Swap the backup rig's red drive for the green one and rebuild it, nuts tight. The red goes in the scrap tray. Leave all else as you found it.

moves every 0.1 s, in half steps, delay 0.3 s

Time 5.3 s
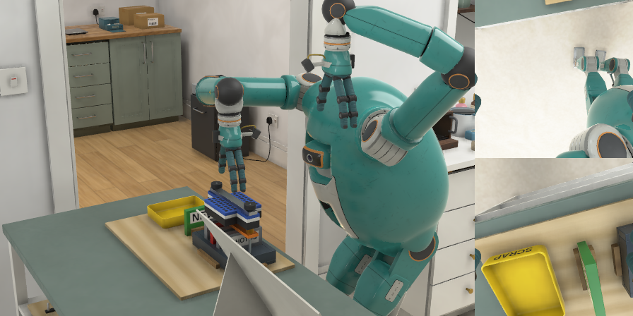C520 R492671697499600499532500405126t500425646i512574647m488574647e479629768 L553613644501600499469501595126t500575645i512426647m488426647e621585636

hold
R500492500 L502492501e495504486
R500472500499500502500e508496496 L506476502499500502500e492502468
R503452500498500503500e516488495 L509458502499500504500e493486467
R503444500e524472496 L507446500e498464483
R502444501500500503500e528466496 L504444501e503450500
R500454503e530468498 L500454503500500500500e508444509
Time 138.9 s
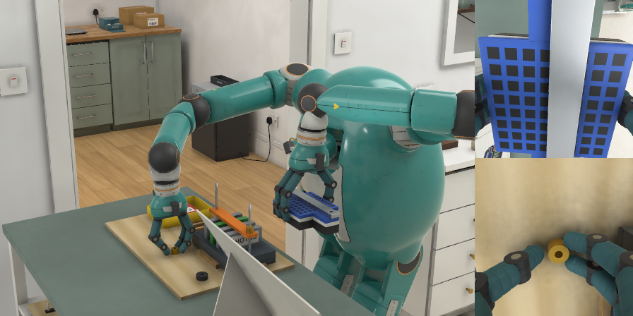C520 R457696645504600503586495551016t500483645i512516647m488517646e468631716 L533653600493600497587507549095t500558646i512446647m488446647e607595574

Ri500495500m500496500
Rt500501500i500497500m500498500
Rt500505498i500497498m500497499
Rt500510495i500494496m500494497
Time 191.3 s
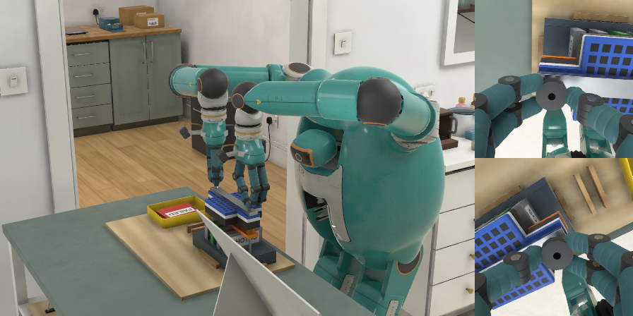C520 R484657660501600499494501600017t500483644i512517646m488517646e463613730 L504658626500600500449500586017t500518645i512483646m488483646e565591584

R501504498
hold
hold
hold
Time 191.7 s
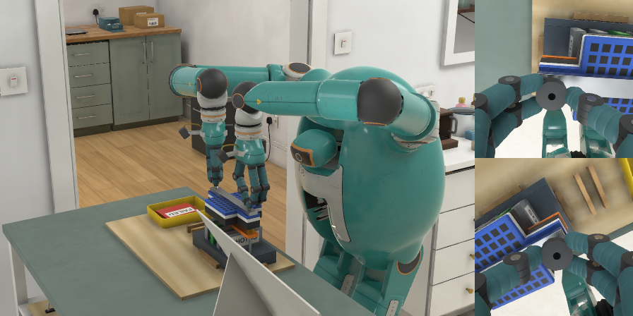C520 R484657660502600499493501600017t500483644i512517646m488517646e463613730 L504658626500600500449500586017t500518645i512483646m488483646e565591584

R498508499 L498504499
R498512499 L498508499
R500516500 L498510499
R500500500 L498498499
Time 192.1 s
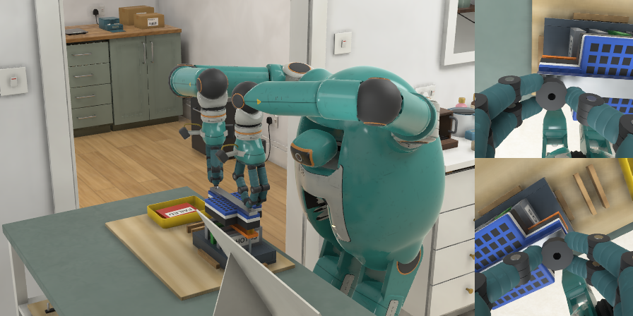C520 R484657660501600499494501600017t500483644i512517646m488517646e463613730 L504658626500600500449500586017t500518645i512483646m488483646e565591584

Rt500510497i500489497
hold
hold
hold
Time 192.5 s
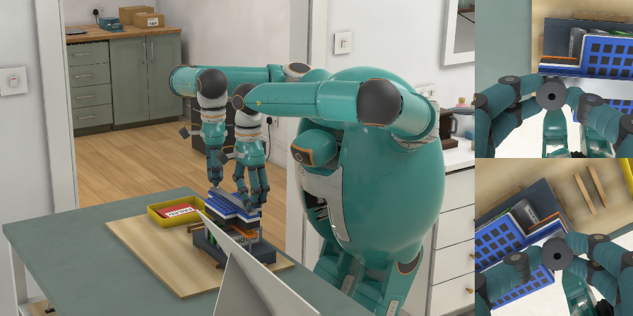C520 R484657660502600500494501600017t500483644i512517646m488517645e463613730 L504658626501600500449500586017t500518645i512483646m488483646e565591584

hold
R500496500 L498492499
R500488500 L498484499
R498484499 L498478499
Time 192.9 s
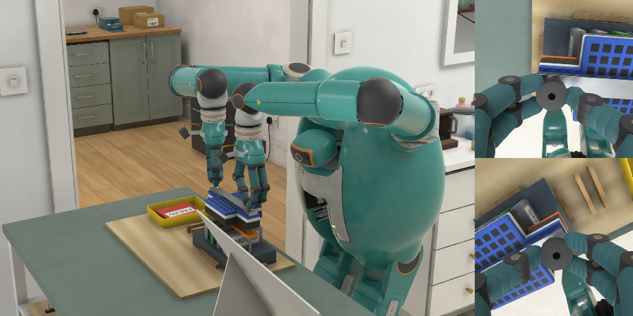C520 R484657660502600500494501600017t500483644i512517646m488517645e463613730 L504658626500600500449500586017t500518645i512483646m488483646e565591584

R498484499i500491497m500492498 L500482500
R500490500 L500490500
hold
hold
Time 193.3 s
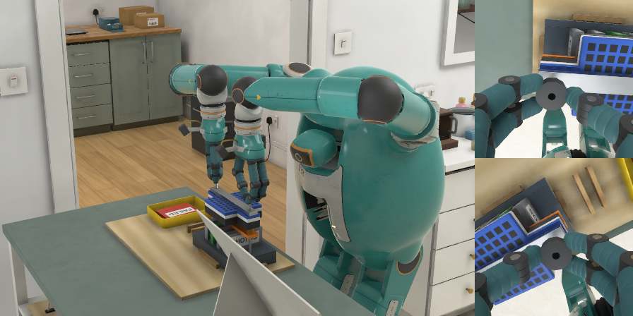C520 R484655660502600500494500600017t500482645i512517646m488516645e463612730 L504655626500600500449500586017t500518645i512483646m488483646e566590585

hold
R504504498503500507500 L502504501
R507510497505500511500 L503510502
R507512497504500508500 L503512500
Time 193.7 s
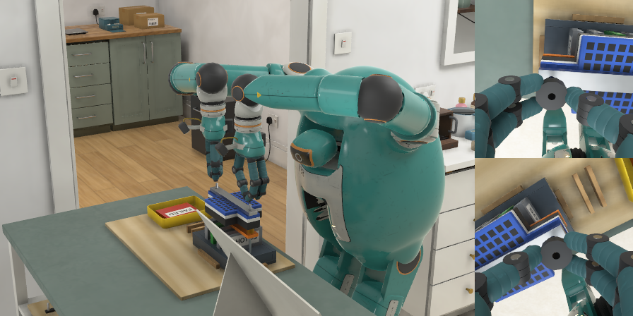C520 R484654660502600500494500600017t500482645i512517646m488517646e463611730 L504654626500600500449500586017t500518645i512483646m488483646e566589585

R503512500 L500510500
L500506500
hold
L500500500
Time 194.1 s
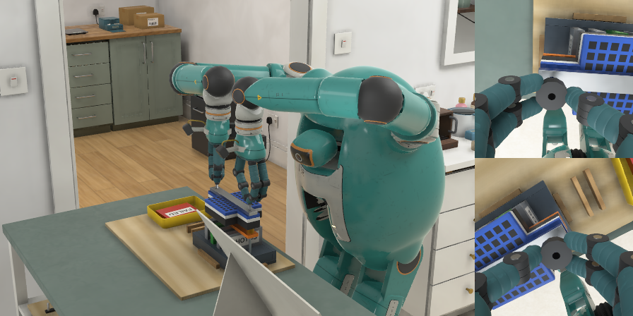C520 R485656660496600502494498600017t500482645i512517646m488517646e464611728 L504655626500600500449500586017t500518645i512483646m488483646e566590585

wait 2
R500502500 L500502500
R500506500 L500504500
R500508500 L500508500
R500510500 L500510500
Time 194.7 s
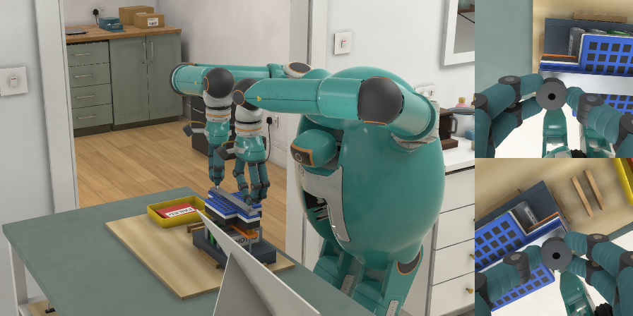C520 R485656660496600502494498600017t500482645i512517646m488517646e464611728 L504656626500600500449500586017t500518645i512483646m488483646e566590584

R500510500498500496500 L500510500
R500510500496500495500 L500510500
R500510500497500493500 L500510500
R500508500497500493500 L500510500
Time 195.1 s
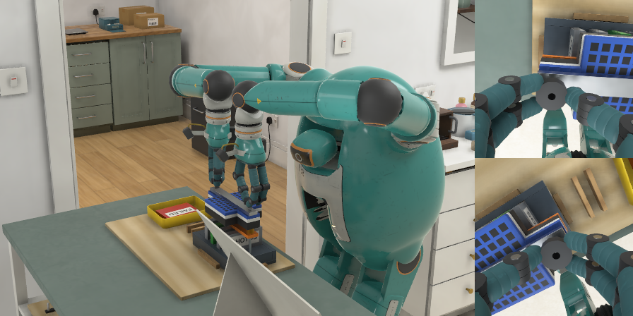C520 R485658660496600502494498600017t500482645i512517646m488517646e463612728 L504657626500600500449500586017t500518645i512483646m488483646e565591584

R500504500
R500500500500500503500 L500496500
hold
hold
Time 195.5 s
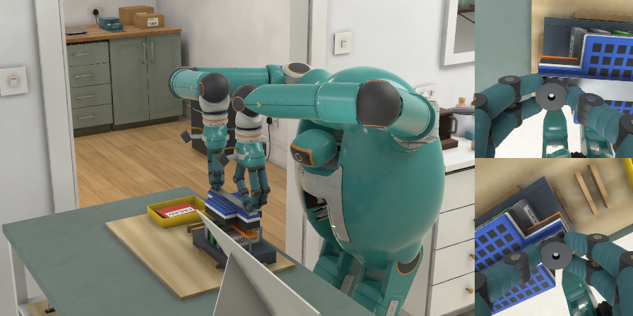C520 R485660660501600500494500600017t500482645i512517646m488516646e463614729 L504660627500600500449500586017t500518645i512483646m488483646e565592584

hold
hold
hold
R498500499498548499500 L500498500500548500500
R497500500498594499500 L500500500500596500500
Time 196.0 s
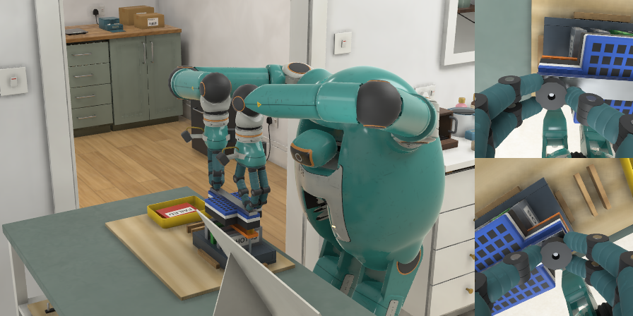C520 R485660660500600500494500600017t500482645i512516646m488516646e463614729 L504659627500600500449500586017t500518645i512483646m488483646e565592584

R497500500500612500500 L500502500501612498500
R497500500500614500500e500490503 L500500500503612500500e498512496
R497500500500614500500 L500500500502614501500t500487495m500509497
R499500502500614500500 L500500500502614501500
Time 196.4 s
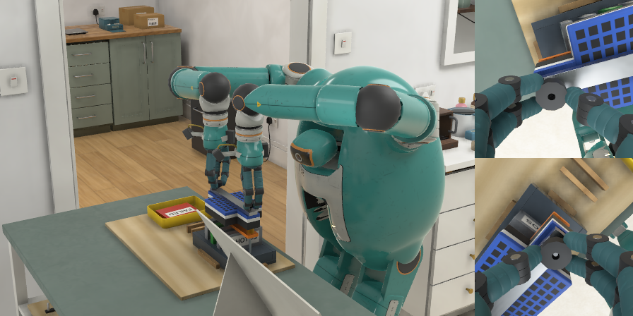C520 R485660660500600500538500593017t500482645i512516646m488516646e463614730 L504659627500600500492500600017t500518645i512483646m488483646e565594583

R499500502501614498500 L501502498502614501500e501514496
R499500502501614498500 L500502500503614500500
R499500502502614501500e500484503 L500500500503614500500
R499500502502614501500 L498500499502614501500
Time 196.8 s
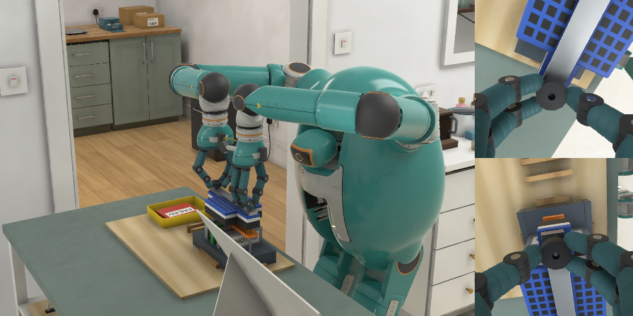C520 R484660660500600500595500532017t500482645i512516646m488517646e463612730 L505659627501600500570500572017t500518645i512483646m488483646e565597582

R500500503500614500500 L498500499502614501500e500510497
R500500503500614500500 L498500499500614500500
R502500501502614501500 L498500499500614500500
R502500501502614501500e503486500 L498502499503614500500e500512497
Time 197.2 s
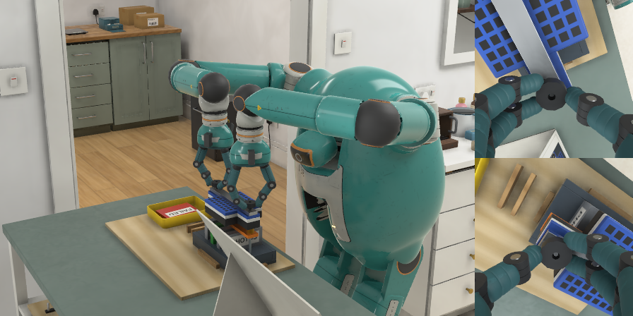C520 R484660661500600500591500459017t500482645i512517646m488517646e463610731 L505659626500600500600500505017t500518645i512483646m488483646e565600581

R502500501500614500500 L498502499503614500500
R502500501500614500500 L498500499502614501500
R502500501502614501500e503484500 L498500499500614500500
R501500498502614501500 L497500500500614500500
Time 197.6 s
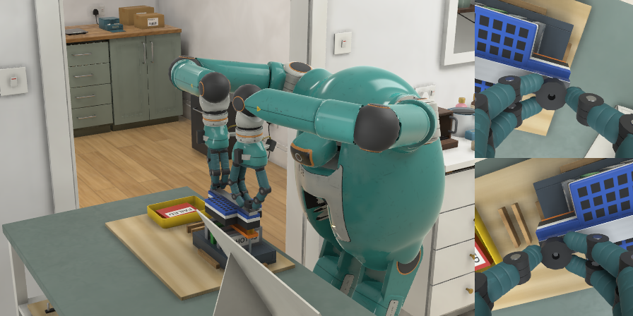C520 R485660661500600500518500402017t500482645i512517646m488517646e463608731 L504659626501600500561500421017t500518645i512483646m488483646e564603581

R501500498500614500500 L499500502502614501500e497506500
R501500498500614500500 L499500502502614501500
R501500498500614500500 L499500502502614501500
R501500498500614500500e504482498 L499500502501614498500
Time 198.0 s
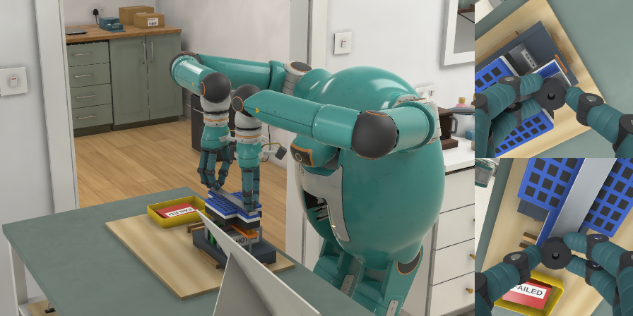C520 R485660661500600500437500422017t500482645i512516646m488516646e463605732 L504660626501600500480500402017t500517645i512483646m488483646e563606581

R501500498500614500500 L499500502501614498500e496506502
R500500497503614500500 L500500500502614501500
R500500497501614498500 L500500500502614501500
R500500497500608500500t500509497i500493498m500494498 L500500500501608498500t500491496i500508497m500508497
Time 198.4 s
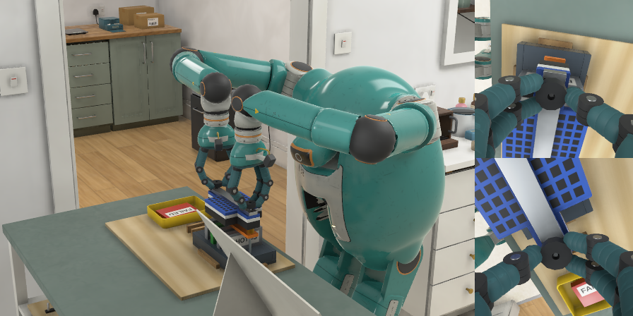C520 R485660661500600499401500486017t500482645i512516646m488517646e464602732 L504660626500600500418500442017t500517645i512483646m488483646e563608581

R498500499500580500500t500503499i500498499m500498499 L500500500500580500500t500497499i500503499m500503499
R500500500500548500500t500499500i500501500m500501500 L500500500502548501500t500501500i500499500m500499500e501498498
R500500500500522500500t500498500i500502500m500502500 L500500497500522500500t500502500i500498500m500498500
Rt500497500i500503500m500503500 Lt500503500i500497500m500497500
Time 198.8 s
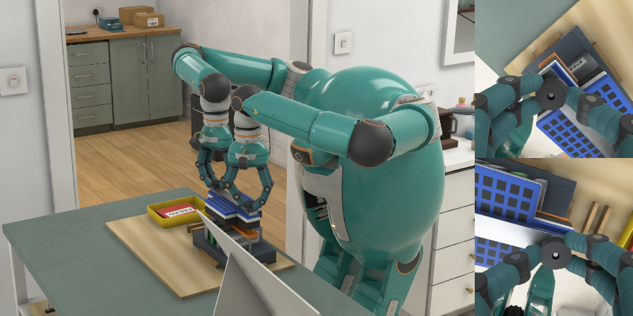C520 R485660660500600500423501564017t500482645i512516646m488517646e465599731 L504660627501600500403501522017t500517645i512483647m488483646e562611581

Rt500497500i500503500m500503500 L498498499500500500500t500504500i500496500m500496500
Ri500503500m500503500 Lm500497500
hold
R500500500500492500500t500496500i500504500m500504500e501494498 L502500501500492500500t500504500i500497500m500497500
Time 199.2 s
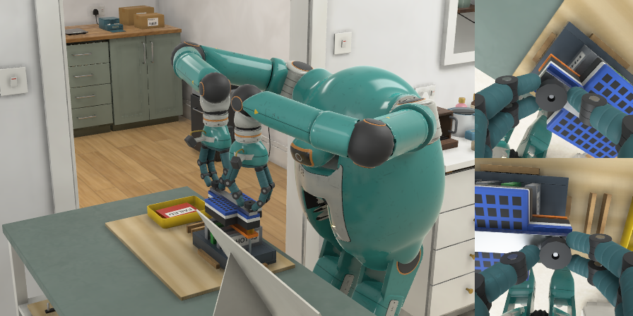C520 R485660660501600500440501580023t500479645i512519646m488519646e465598732 L504660626501600499410501543024t500521645i512480647m488479647e562610581

R500500500500452500500t500493500i500508500m500507500e501500498 L500502500500452500500t500507500i500493500m500494500
R502500501500410500500t500493500m500507500 L498500499500410500500i500494500
R502500501500390500500 L500498497497390500500
R500504503500388500500 L501502498498386499500
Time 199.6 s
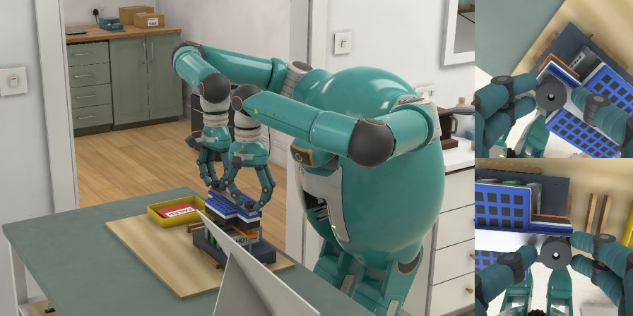C520 R485660660501600500434501575030t500476645i512523646m488523646e465598731 L504660626501600500407501537032t500525646i512476647m488476647e562610581

R499500502498388499500e496512502 L501500498498386499500
R499500502498386499500 L501500498498386499500
R499498502500386500500 L501502498497386500500e506484499
R499500502500386500500 L503500500499386502500
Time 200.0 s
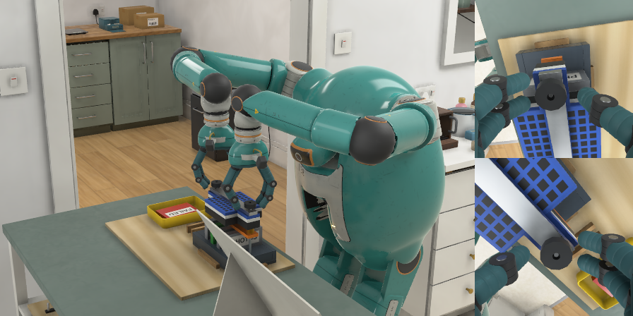C520 R485660661500600500401500514042t500470645i512529646m488529646e464601731 L504660626500600500406500467041t500530646i512471647m488471647e563609581

R499500502500386500500 L502498501500386500500
R499500502500386500500e497510500 L502500501498386499500
R500500500498386499500 L500500500498386499500
R497500500498386499500 L503500500500386500500e504484501
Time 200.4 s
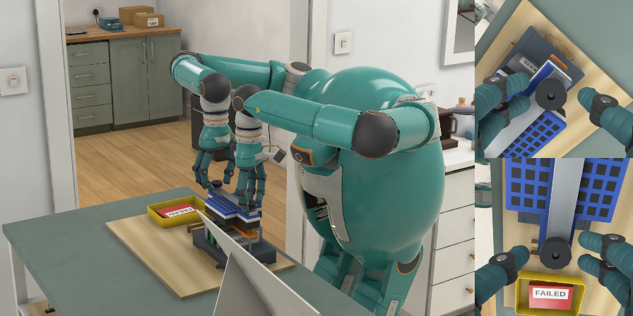C520 R485660661500600500432500427042t500470645i512529646m488529646e464604732 L504660626500600500473500404041t500530646i512471647m488471647e564606581

R497500500500386500500 L503500500500386500500
R498500499500386500500 L502500501498386499500
R498502499500386500500e501508498 L502500501498386499500
R498502499500386500500 L500500503497388500500
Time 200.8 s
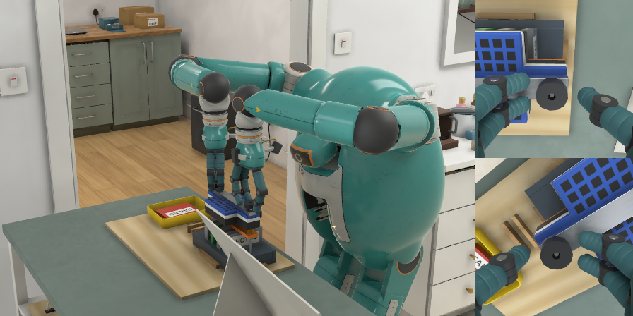C520 R484660661500600500511500401042t500470645i512529646m488529646e463607732 L504660626500600500555500417041t500530646i512471647m488471647e564604581

R500498497500386500500 L500500503497386500500
R501502498500386500500 L500502503498386499500e500486503
R498500499498386499500 L499500502500386500500
R498500499498386499500t500504500i500496500m500496500e498504499 L499500502500386500500t500496500i500505500m500505500
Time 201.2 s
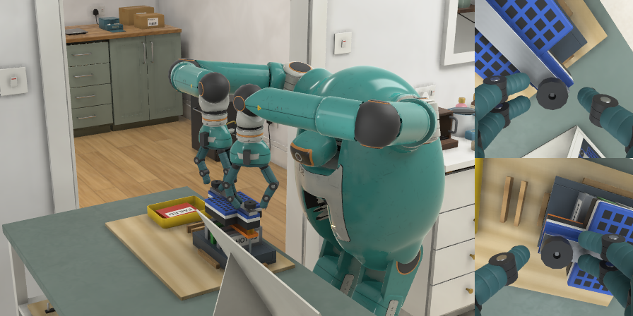C520 R484660661500600500583500444042t500470645i512529646m488529646e463609731 L505659626500600499599500487041t500530646i512471647m488471647e565601581

R501500498500386500500 L499500502498386499500t500495500m500506500
R501500498500386500500t500505500i500496500m500495500 L497500500497386500500t500498500i500502500m500502500e501482506
R501500498498386499500t500501500i500499500m500499500 L497500500497386500500t500495499i500504499m500504499
R501500498498386499500t500505499i500496499m500496499 L499500502498386499500t500499500i500501500m500501500
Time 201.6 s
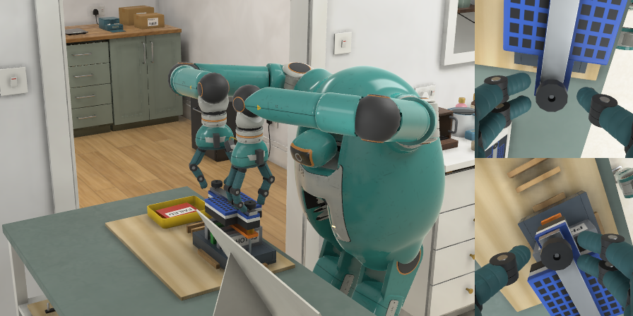C520 R484660661501600500597500526039t500472645i512527646m488527646e463612731 L505660627501600500574499567038t500528646i512473647m488473647e565598582

R501502498500388500500t500502500i500499500m500499500 L499500502500386500500t500494499i500505499m500505499
R501500498499392502500t500506498i500496499m500496499 L498500499499392502500t500498500i500503500m500503500e501484506
R502500501497420500500t500505501i500495501m500494501 L498500499498420499500t500491500i500510500m500505500
R502500501500454500500t500502501i500499501m500499501 L500500500500454500500t500496500i500504500m500504500
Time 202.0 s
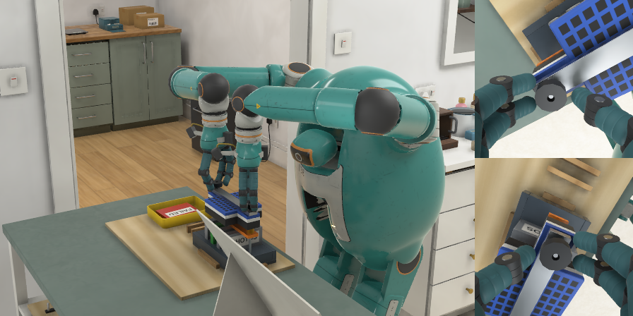C520 R484660660501600500553500585032t500475645i512525646m488524646e463614730 L504660627501600500509500600030t500524645i512476646m488477646e564595583

R500500500500480500500t500504499i500497499m500497499 L500500500500480500500t500496500i500504500m500505500
R500500500500494500500t500509497i500493498m500493498 L500500500500494500500i500502499m500502499
Rt500514495i500489497m500489497 Lt500493497i500506498m500505498
Rt500510496i500492498m500491497 Lt500488495i500509497m500508497
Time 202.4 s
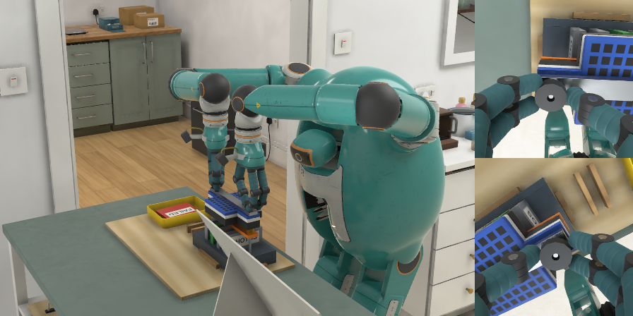C520 R485660660500600500494500600023t500480645i512521647m488520647e463615729 L504660627500600500449500586020t500518645i512482647m488481647e565593584

Rt500510496 Lt500491497i500507498m500507498
Li500508498
R499500502500526500500m500492498e500492503 L500500500500526500500m500507498
R499500502500570500500 L500500500500570500500
R499500502500602500500 L503500500502602501500t500491497
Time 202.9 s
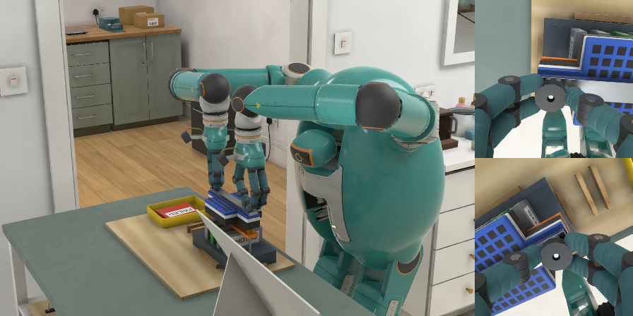C520 R485660660500600500493500600018t500482644i512517645m488518646e463615729 L504660627500600500448500586018t500517645i512483646m488482646e565593584

R497500500501614498500t500512496m500491497 L503500500503614500500e502512494
R499500502503614500500i500493498 L501500498500614500500
R499500502502614501500t500510497i500495499m500492498e500486503 L501500498502614501500
R499500502502614501500t500510496i500494498m500492497 L501500498503614500500
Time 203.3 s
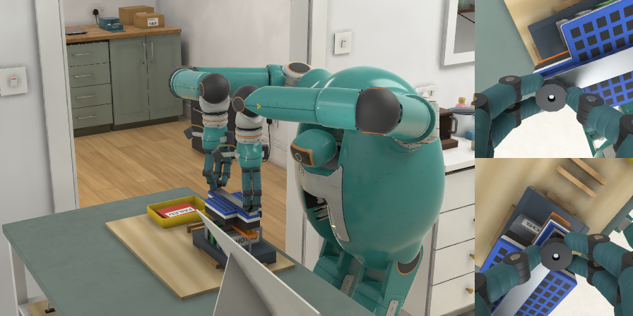C520 R484660660500600499547500588018t500482644i512517645m488518646e463614730 L504660627500600500502500600018t500518645i512483647m488482646e565595583

R499500502500614500500t500511496i500493498m500491497 L501500498502614501500m500505498
R500500503500614500500t500512496i500492498m500490497 L500500497502614501500t500490496m500506498e500510497
R500500503502614501500 L500500497500614500500m500505498
R502500501502614501500e500486503 L500500497500614500500m500506498
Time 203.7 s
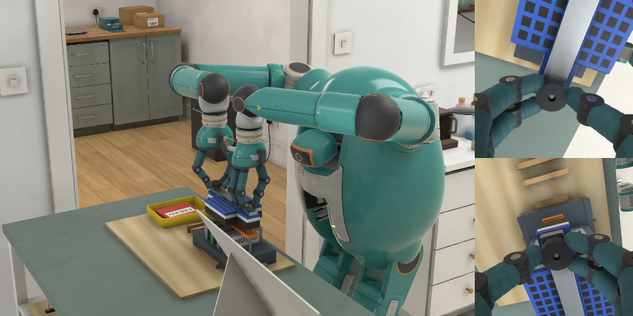C520 R484660660500600500595500532018t500483645i512517646m488518646e463612730 L505660627501600500570500572018t500518645i512484647m488483646e565598582

R502500501500614500500 L500500497502614501500t500488495i500508497m500507498
R502500501500614500500t500513495i500491497m500489497 L498500496503614500500t500487495i500509497m500508498e500510497
R502500501500614500500 L498500496500614500500t500486494i500510496m500508497
R502500501500614500500t500508497i500494498m500493498e502486501 L497500498500614500500
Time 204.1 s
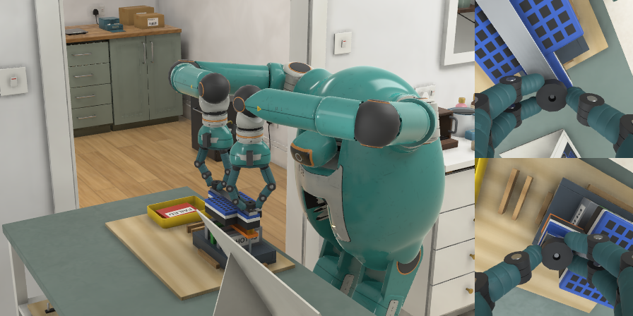C520 R484660661500600500580500440018t500483645i512517646m488518646e463610731 L505660626500600500599500484017t500518645i512484647m488483646e564601581

R501500498500614500500 L497500498502614501500
R501500498502614501500 L497498498502614501500
R501500498500614500500 L496498499502614501500e497506500
R501500498500614500500e504484501 L496500499500614500500
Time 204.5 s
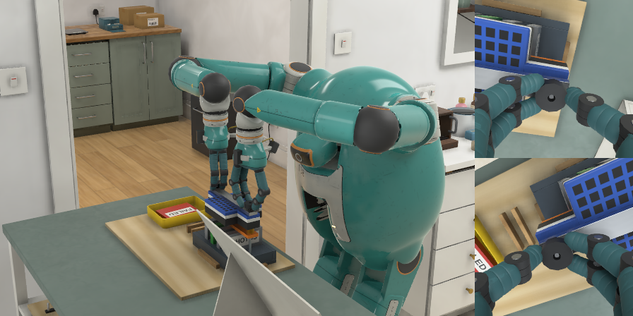C520 R485660661500600500507500400018t500483645i512517646m488518647e463608732 L505660626501600500552499415017t500517645i512483646m488483646e564603581

R501500498500614500500 L497498500500614500500t500489496m500508498
R501502498500614500500 L497498500503614500500t500488495i500511496m500509497
R500502497500614500500e503484500 L497500500503614500500t500490496i500509497m500508498
R500500497500614500500 L497500500502616501500t500492497i500508497m500506498
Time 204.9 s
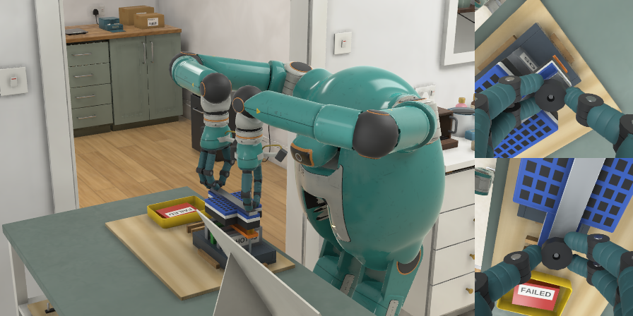C520 R485660661500600500437500422018t500482645i512517646m488518647e463605732 L504660626500600500480500402017t500517645i512483646m488482646e564606581

R498500499500614500500 L499498502502614501500t500491497m500507498e497506500
R498500499501614498500 L499498502500614500500t500492497
R498500499502614501500 L499500502500614500500m500506498
R498500499502596501500t500504499i500497499m500496499 L500500500502596501500t500496499i500504499m500503499
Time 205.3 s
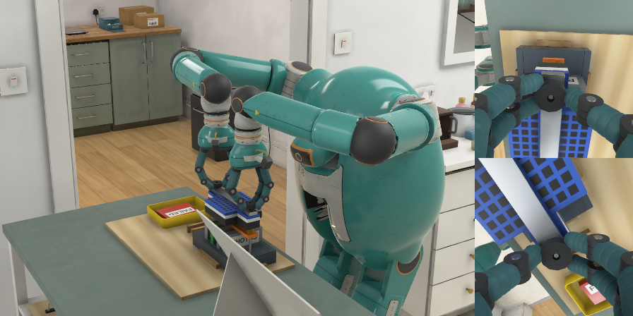C520 R485660661500600499400500507018t500482645i512517646m488518647e464602732 L504660626501600500408501461017t500517645i512483646m488482646e563609580

R500502500500564500500t500501500i500500501m500500501e503486500 L500498500502564501500t500499500i500500501m500501500e501500498
R500500500500534500500t500499500i500502500m500502500 L500500500500532500500t500501500i500498500m500498500
Rt500497500i500503500m500503500 L500500500500512500500t500502500i500497500m500497500
R500502500t500496499i500504499m500504499 Lt500504499i500496499m500496499
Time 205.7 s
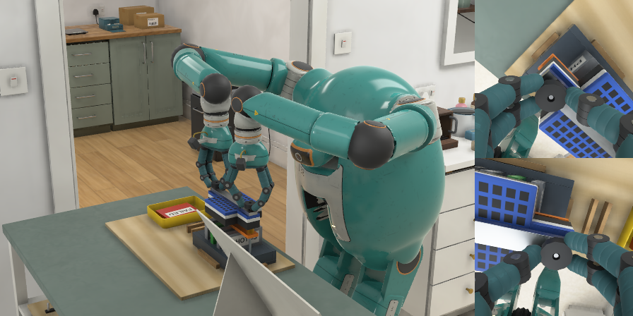C520 R485660660500600500428500570018t500482645i512517646m488518647e465599731 L504660626500600500404500529018t500517645i512483646m488482646e562611581

Rt500497500 Lm500497500
Rt500497500m500502500 Lt500502500m500498500
R500500500500474500500t500490500i500507500m500507500 L500500500500474500500t500508500i500493500m500493500
R500500500500428500500t500489500i500507501m500506500 L500500497498428499500i500493500m500494500
